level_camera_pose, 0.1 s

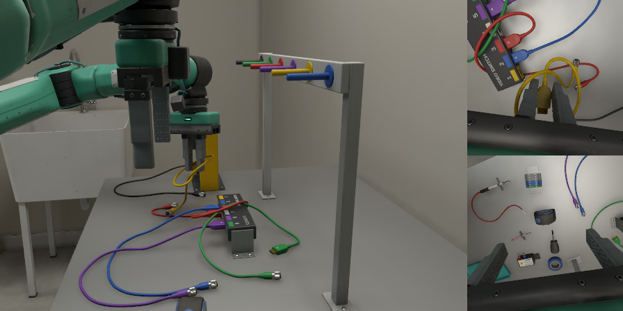R -97 119 485, 0 100 0, -1 0 100, 110. L -91 272 899, 1 99 -13, -91 6 41, 19. Camera 400, 0 27 96, 100 1 0
R476530371500600500499500600110 L477568475501599487409506541019

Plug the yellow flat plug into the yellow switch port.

L477570473493599490425502566009
